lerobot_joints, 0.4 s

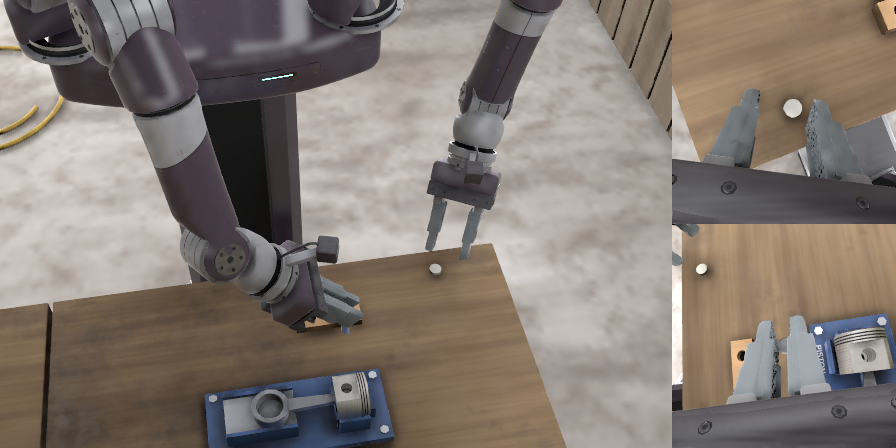R joints -25 34 67 56 87 39 35, 398 122 130, -2 68 -73, 100 2 -1, 13. L joints 64 29 84 77 100 37 -18, 260 299 53, 51 -29 -81, -49 -87 0, 40. Torso joints 859. Base. Camera 1012 3 1052, -63 11 -77, 17 99 0
{"right_j1.pos": -24.8, "right_j2.pos": 34.0, "right_j3.pos": 67.0, "right_j4.pos": 56.0, "right_j5.pos": 87.0, "right_j6.pos": 38.9, "right_j7.pos": 35.1, "right_grip.pos": 13, "left_j1.pos": 64.1, "left_j2.pos": 29.0, "left_j3.pos": 84.4, "left_j4.pos": 77.1, "left_j5.pos": 100.5, "left_j6.pos": 36.9, "left_j7.pos": -17.6, "left_grip.pos": 43, "t1.pos": 858.6, "forward.pos": 0.0, "left.pos": 0.0, "turn_left.pos": 0.0}

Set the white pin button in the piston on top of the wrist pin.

{"right_j1.pos": -21.4, "right_j2.pos": 41.1, "right_j3.pos": 60.4, "right_j4.pos": 51.1, "right_j5.pos": 88.9, "right_j6.pos": 35.2, "right_j7.pos": 42.5, "right_grip.pos": 0, "left_j1.pos": 64.2, "left_j2.pos": 28.9, "left_j3.pos": 84.4, "left_j4.pos": 77.1, "left_j5.pos": 100.5, "left_j6.pos": 36.9, "left_j7.pos": -17.7, "left_grip.pos": 43, "t1.pos": 858.6, "forward.pos": -0.1, "left.pos": 0.0, "turn_left.pos": 0.0}
